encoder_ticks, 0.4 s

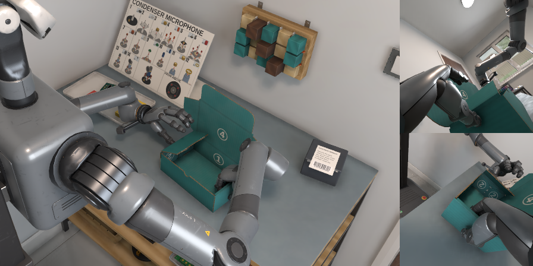R joints 22 54 -29 98 91 -76 -68, 500 -232 28, 0 -1 -100, -7 100 -1, 3, tips 17 41 121, 25 62 122, 6 59 124, -14 59 120. L joints 14 23 -17 85 131 -65 -95, 511 -1 116, 13 -91 -39, -5 38 -92, 86, tips 17 2 124, 28 -97 126, 6 -102 124, -18 -102 121. Torso joints 681. Camera -245 -700 1059, 58 47 -67, 67 -74 7
2297,2658,1714,3164,3082,1187,1273,3,17,41,121,25,62,122,6,59,124,-14,59,120,2203,2308,1859,3020,3534,1310,971,86,17,2,124,28,-97,126,6,-102,124,-18,-102,121,681

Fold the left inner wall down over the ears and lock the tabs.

2296,2654,1709,3157,3079,1190,1271,0,21,67,107,24,54,120,6,46,118,-14,58,119,2214,2309,1851,2997,3532,1298,965,55,17,-12,124,27,-83,125,6,-82,124,-16,-82,121,682
